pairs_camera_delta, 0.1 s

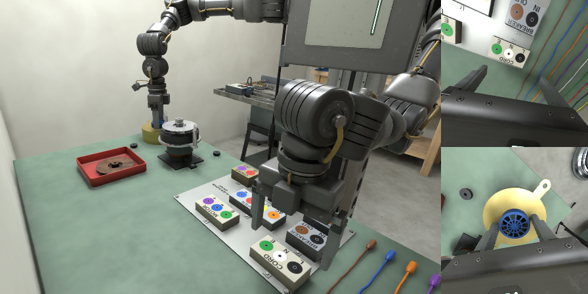R -242 -95 1016, -4 91 40, 0 -40 92, 70. L 108 146 410, -3 92 40, 74 29 -60, 110. Base. Camera 1253, 3 -92 -40

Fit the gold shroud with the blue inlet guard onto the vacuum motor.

R: position x=+1 y=-1 z=+0 rotation rx=-0.5 ry=+0.0 rz=+0.0 grip=-6 | L: position x=+0 y=+0 z=+0 | base forward=+0 left=+0 turn_left=+0.0
